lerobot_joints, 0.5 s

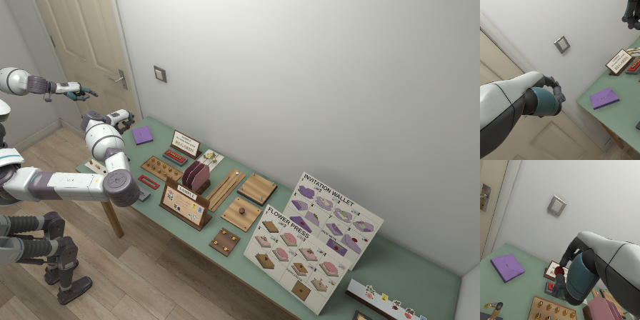R joints 129 57 -92 137 42 -77 83, 661 -125 287, 33 4 -94, 94 7 33, 10, tips 24 35 133, 26 76 135, 8 55 83. L joints 109 75 -68 144 48 -74 62, 600 236 294, 33 1 -94, -93 15 -33, 0, tips 45 -96 117, 40 -136 150, 8 -50 80. Torso joints 406. Base. Camera 90 -1432 1466, 51 45 -73, 69 -72 4
{"right_j1.pos": 129.0, "right_j2.pos": 56.9, "right_j3.pos": -92.4, "right_j4.pos": 136.6, "right_j5.pos": 42.0, "right_j6.pos": -77.1, "right_j7.pos": 82.6, "right_grip.pos": 8, "right_thumb_x.pos": 24.2, "right_thumb_y.pos": 35.4, "right_thumb_z.pos": 133.5, "right_index_x.pos": 26.4, "right_index_y.pos": 76.2, "right_index_z.pos": 135.5, "right_middle_x.pos": 8.3, "right_middle_y.pos": 54.6, "right_middle_z.pos": 83.0, "left_j1.pos": 109.0, "left_j2.pos": 75.0, "left_j3.pos": -67.6, "left_j4.pos": 144.0, "left_j5.pos": 47.7, "left_j6.pos": -74.0, "left_j7.pos": 62.4, "left_grip.pos": 0, "left_thumb_x.pos": 44.5, "left_thumb_y.pos": -95.9, "left_thumb_z.pos": 117.1, "left_index_x.pos": 40.1, "left_index_y.pos": -136.3, "left_index_z.pos": 149.6, "left_middle_x.pos": 7.6, "left_middle_y.pos": -49.6, "left_middle_z.pos": 80.3, "t1.pos": 405.8, "forward.pos": 0.0, "left.pos": 0.0, "turn_left.pos": 0.0}

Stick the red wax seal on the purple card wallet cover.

{"right_j1.pos": 129.0, "right_j2.pos": 57.0, "right_j3.pos": -92.4, "right_j4.pos": 136.7, "right_j5.pos": 42.0, "right_j6.pos": -77.0, "right_j7.pos": 82.6, "right_grip.pos": 5, "right_thumb_x.pos": 24.1, "right_thumb_y.pos": 37.0, "right_thumb_z.pos": 132.3, "right_index_x.pos": 27.4, "right_index_y.pos": 72.1, "right_index_z.pos": 133.4, "right_middle_x.pos": 8.3, "right_middle_y.pos": 54.7, "right_middle_z.pos": 82.9, "left_j1.pos": 109.1, "left_j2.pos": 74.9, "left_j3.pos": -67.6, "left_j4.pos": 144.1, "left_j5.pos": 47.7, "left_j6.pos": -74.1, "left_j7.pos": 62.5, "left_grip.pos": 0, "left_thumb_x.pos": 44.5, "left_thumb_y.pos": -95.8, "left_thumb_z.pos": 117.1, "left_index_x.pos": 40.0, "left_index_y.pos": -135.4, "left_index_z.pos": 149.7, "left_middle_x.pos": 7.6, "left_middle_y.pos": -48.9, "left_middle_z.pos": 80.8, "t1.pos": 405.8, "forward.pos": -3.1, "left.pos": 18.1, "turn_left.pos": -0.1}
